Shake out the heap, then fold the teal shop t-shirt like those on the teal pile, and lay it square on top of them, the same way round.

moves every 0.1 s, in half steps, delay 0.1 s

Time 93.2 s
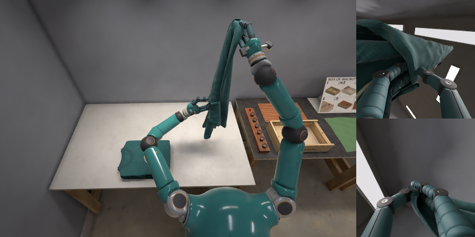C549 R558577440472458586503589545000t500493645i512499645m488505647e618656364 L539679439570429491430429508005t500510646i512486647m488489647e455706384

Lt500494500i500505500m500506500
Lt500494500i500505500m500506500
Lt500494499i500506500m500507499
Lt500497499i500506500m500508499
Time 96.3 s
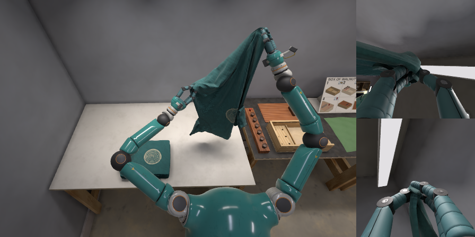C549 R585587442453436561551536578000t500493645i512498645m488505647e651672365 L513655441567450555435425511000t500505646i512495647m488494648e427691351

R531522504514510474500 L473456500487488506500
R530520503511510474500 L474456502487490506500e497478476
R528522501510510472500 L474454502487490506500
R526522498510510472500i500480487 L479452500486492505500
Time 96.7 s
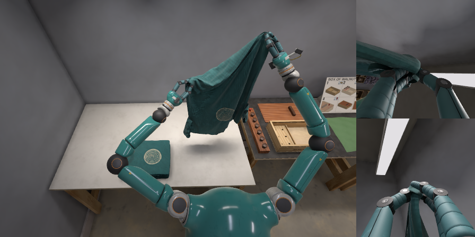C549 R591592442445441559562518576000t500493645i512498645m488505647e657673360 L508646442564459565438423513000t500505646i512495647m488494648e426687345

R524526503507510472500 L480452502486494505500
R521524502506510471500e514494477 L483450502487496504500
R520526501506510471500e512496481 L483450502486496502500
R515528502504510472500e512498484 L484452503486498502500e507508523
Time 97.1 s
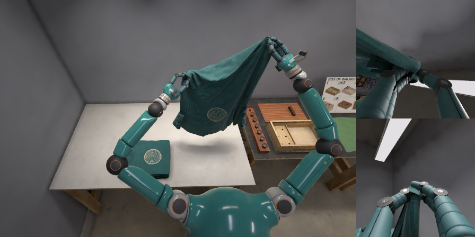C549 R596598443437451560569500572000t500494645i512498645m488505647e660672355 L504636442562468571439423519000t500505646i512495647m488494648e427685346

R516524499504508472500e511496485 L486448502487500501500e513502526
R513528502501508472500e508496488 L486452505486502499500e516492523
R511530503500510470500e506498489 L490446501486506499500e523484522
R508528500500510470500e505496490 L493446501486508499500
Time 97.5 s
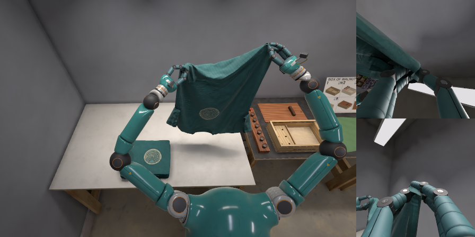C549 R599605443432464564572483567000t500494645i512498645m488505647e663671352 L501625443564476573440425528000t500505646i512495647m488494648e430684351

R507528502500508470500e502496493 L496448501487508498500
R504524502498508474500e502498496 L499454501489508497500
R504522502498508477500 L499464501490506498500
R500516500498506483500 L499470501493504498500
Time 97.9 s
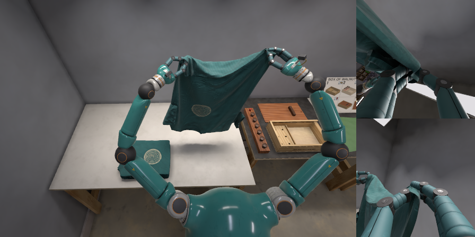C549 R600611444430478568571470563000t500494645i512498645m488505647e663671351 L501615443568481571441429538000t500505646i512495647m488494648e436680356

R500510500499504487500e499500501 L499478501494504497500
R500506500 L499488501
hold
hold
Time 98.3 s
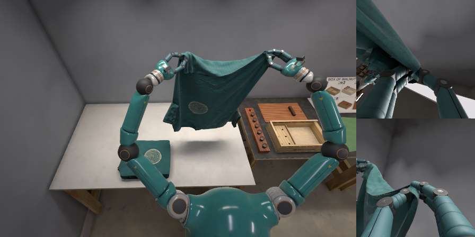C549 R600613444431482570571466562000t500494645i512498645m488505647e663671351 L501613444569482570441431541000t500505646i512495647m488494648e439678357

hold
hold
L500500500499500501500
hold
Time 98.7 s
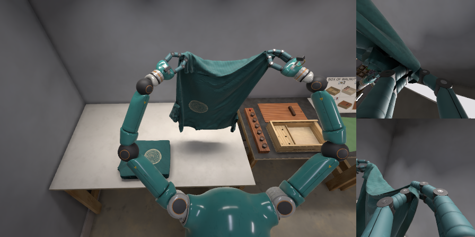C549 R600612444430482570571466562000t500494645i512498645m488505647e663671351 L500613444569483570441431541000t500505646i512495647m488494648e439678357

hold
hold
hold
hold
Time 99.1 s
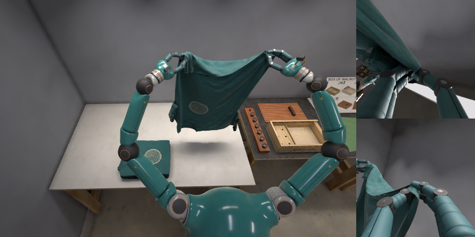C549 R600612444430482570571466562000t500494645i512498645m488505647e663671351 L501613444569483570441431541000t500505646i512495647m488494648e439678357

hold
hold
hold
hold
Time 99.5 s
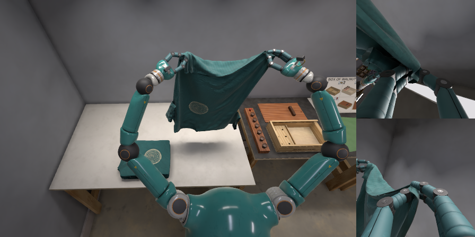C549 R600612444430482570571466562000t500494645i512498645m488505647e663671351 L501612444569483570441431541000t500505646i512495647m488494648e439678357

hold
hold
hold
hold
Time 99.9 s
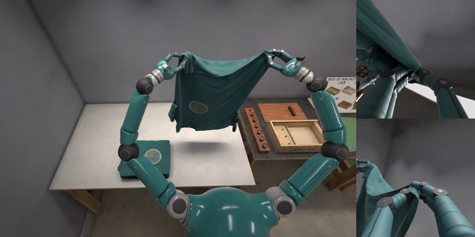C549 R600612444430482570571466562000t500494645i512498645m488505647e663671351 L501612444569483570441431541000t500505646i512495647m488494648e439678357

hold
hold
hold
hold
